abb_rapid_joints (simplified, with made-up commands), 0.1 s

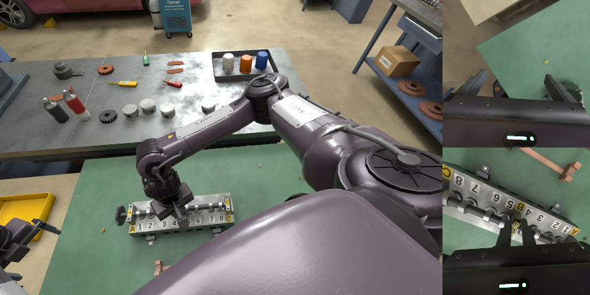R joints 70 25 -100 102 -76 -22 166, 369 -59 139, 0 0 -100, -1 100 0, 17. L joints 12 -5 22 99 -27 -110 35, 479 306 182, 0 0 -100, 50 -87 0, 110. Torso joints 835. Base. Head -36 54. Camera 115 -43 792, 47 -35 -81, -59 -81 0
T_ROB_R: MoveAbsJ [70.0,25.2,-99.8,102.4,-75.8,-21.7,165.7], v10, fine, tool0;
T_ROB_R: g_MoveTo 17.5;
T_ROB_L: MoveAbsJ [11.6,-5.2,21.8,98.5,-27.2,-109.5,35.1], v10, fine, tool0;
T_ROB_L: g_MoveTo 110.0;
Set_torso [835.3];
Set_base [0.0,0.0,0.0];
Set_head [-36.0,54.0];

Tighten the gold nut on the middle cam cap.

T_ROB_R: MoveAbsJ [73.6,24.3,-103.9,102.9,-73.0,-19.4,140.2], v200, fine, tool0;
Set_base [-0.1,-0.1,0.0];
